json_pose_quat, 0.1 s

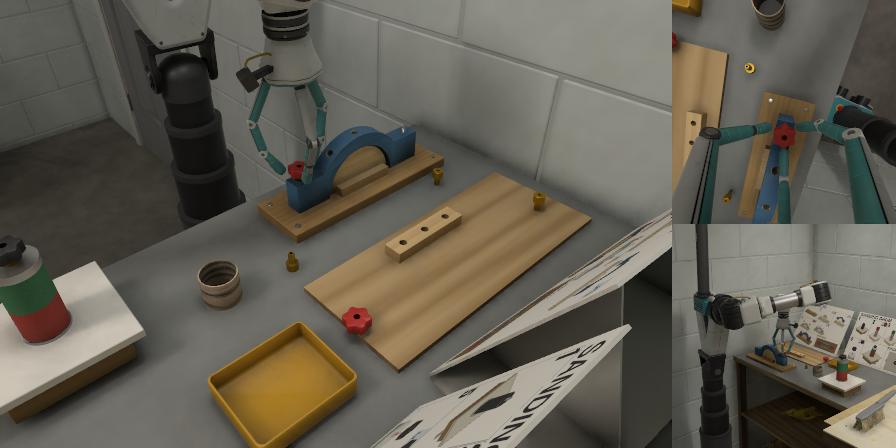R 435 35 89, 0 0 -100, -99 12 0, 42, tips 0 -27 199, 24 14 199, -23 14 199. Camera 1062 -261 517, -69 39 -62, 52 85 -4
{"arm": {"position": [0.435, 0.035, 0.089], "rotation": [0.000, -0.662, 0.750, 0.001], "gripper": 0.042, "thumb": [0.000, -0.027, 0.199], "index": [0.024, 0.014, 0.199], "middle": [-0.023, 0.014, 0.199]}}

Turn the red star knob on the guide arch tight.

{"arm": {"rotation": [0.001, -0.874, 0.486, 0.000], "gripper": 0.043, "thumb": [0.000, -0.028, 0.199], "index": [0.025, 0.014, 0.199], "middle": [-0.024, 0.014, 0.199]}}
